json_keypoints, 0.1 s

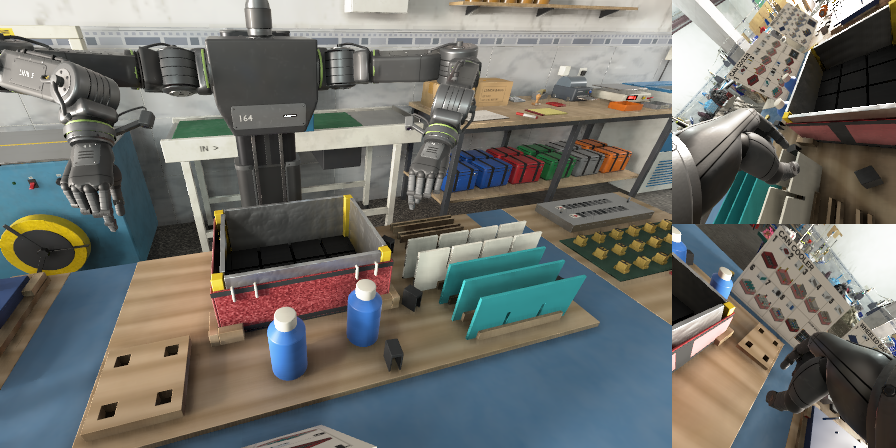R 494 -295 207, 0 0 -100, 100 -1 0, 21, tips 12 16 104, 13 63 105, 5 37 62, -8 34 55, -18 33 50. L 521 233 180, 5 -7 -100, -70 71 -9, 12, tips 12 -22 104, 13 -57 105, 6 -37 62, -8 -34 56, -18 -33 50. Base. Camera 1034 -86 482, -82 25 -52, 28 96 1
{"right": {"points": [494.1, -295.1, 327.4, 473.3, -295.1, 207.5, 514.4, -295.3, 207.4], "thumb": [12.4, 16.1, 104.0], "index": [12.9, 63.1, 105.4], "middle": [5.0, 36.5, 62.1], "ring": [-8.0, 34.1, 55.5], "little": [-17.6, 32.8, 49.8]}, "left": {"points": [514.8, 241.5, 299.1, 509.9, 244.3, 178.2, 532.1, 221.7, 180.9], "thumb": [12.3, -22.5, 104.4], "index": [12.8, -56.8, 105.3], "middle": [5.7, -36.9, 61.7], "ring": [-8.5, -33.6, 55.5], "little": [-18.3, -32.9, 49.8]}, "base": [0.0, 0.0, 0.000]}

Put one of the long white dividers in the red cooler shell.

{"right": {"points": [494.3, -295.2, 327.4, 473.7, -295.3, 207.5, 514.3, -295.5, 207.4], "thumb": [12.5, 16.1, 104.1], "index": [12.8, 63.0, 104.6], "middle": [4.7, 36.9, 61.4], "ring": [-8.1, 34.2, 54.5], "little": [-17.3, 32.9, 49.3]}, "left": {"points": [522.4, 265.6, 299.5, 516.4, 268.4, 178.6, 543.4, 250.8, 181.2], "thumb": [12.4, -22.3, 104.4], "index": [12.6, -56.9, 105.3], "middle": [5.7, -36.9, 61.9], "ring": [-8.8, -33.6, 54.9], "little": [-18.1, -33.0, 49.8]}, "base": [-0.1, -0.1, 0.000]}
